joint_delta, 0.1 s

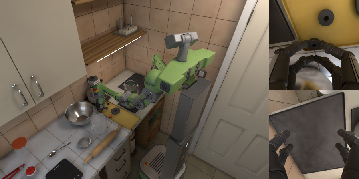R joints 15 -30 94 51 114 155 13, 445 -295 190, 0 0 -100, 8 100 -1, 105, tips 19 -61 146, 18 61 146, -18 61 147, -18 -61 147. L joints 5 32 24 34 133 106 140, 636 306 37, 1 24 -97, -100 4 0, 20, tips 18 18 145, 18 -18 146, -18 -5 141, -18 5 141. Torso joints 835. Base. Camera -407 871 1221, 54 -55 -63, -71 -70 0

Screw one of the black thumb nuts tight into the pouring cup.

R500500500500500500500501t500500500i500500501m500500500r500499500 L487492551507462574463485t500477490i500532484m500517492r500483492 B500500500
